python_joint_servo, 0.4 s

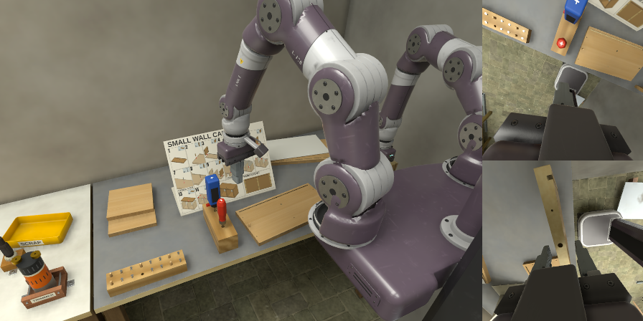R joints 15 48 24 100 -1 8 73, 401 -278 963, -1 0 -100, -100 -7 1, 48. L joints 16 17 26 110 0 28 -4, 386 280 1127, 0 0 -100, 21 -98 0, 0. Torso joints 905. Base. Camera -246 525 1659, 76 -31 -57, -39 -92 -2
right.servo_j([0.256, 0.843, 0.412, 1.748, -0.021, 0.143, 1.270])
right.gripper.move(0.048)
left.servo_j([0.275, 0.290, 0.451, 1.913, 0.002, 0.483, -0.065])
left.gripper.move(0.000)
torso.move(0.905)
base.move(0.000, 0.000, 0.000)

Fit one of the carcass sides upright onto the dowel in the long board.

right.servo_j([0.258, 0.931, 0.430, 1.684, -0.030, 0.099, 1.277])
